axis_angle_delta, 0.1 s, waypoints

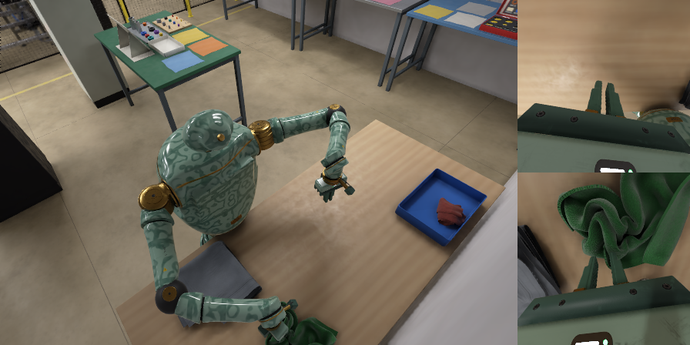R 564 -180 866, 0 -1 -100, 100 3 0, 23. L 408 281 1040, 0 1 -100, -31 -95 -1, 9. Base. Camera 766 -326 1975, -52 41 -75, 67 74 -6

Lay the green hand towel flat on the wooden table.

right position: 0.1 0.0 -1.6; rotation: -0.08 -0.14 -0.99 0.2
left position: 0.0 0.0 0.0; rotation: -0.74 -0.24 0.63 0.2; gripper: 0.9
base: 0.0 0.1 0.0
